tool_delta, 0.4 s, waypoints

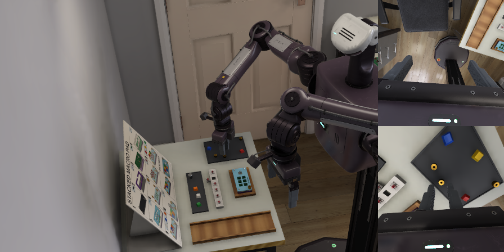R 7 1484 1582, 0 100 0, 48 0 88, 24. L 154 1089 993, 0 100 0, -33 0 94, 110. Base. Camera 1532, -6 65 76, 100 9 0

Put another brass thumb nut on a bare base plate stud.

R501501528500500498500 L500499500500500500500 B500500500
